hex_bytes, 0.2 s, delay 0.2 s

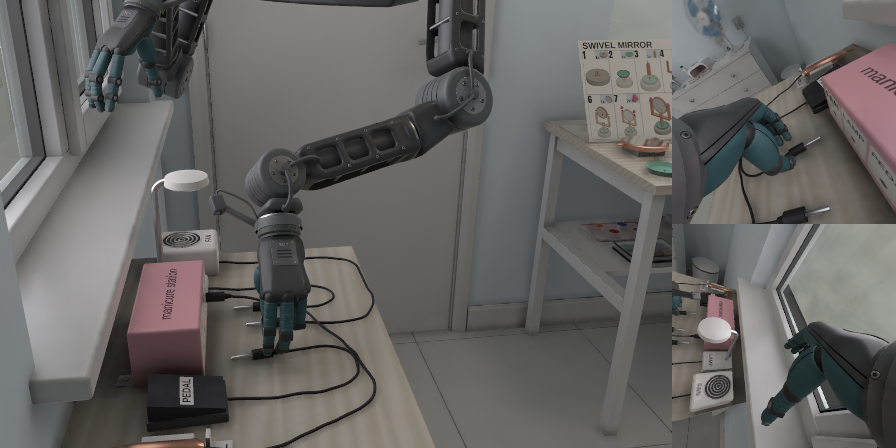R -330 245 1111, 0 100 0, -47 0 -88, 96, tips 15 -12 123, 21 106 124, 4 106 125, -13 107 122. L -86 509 804, -9 100 -5, -28 2 96, 24, tips 16 -27 124, 24 -67 125, 6 -67 125, -10 -40 66. Camera 539, 0 39 92, 100 -1 0

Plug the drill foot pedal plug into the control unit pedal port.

8018008008008008000008008008008008008008008008008008008007FD801829800800800DFA8077D77FA80081F801800820800800800800
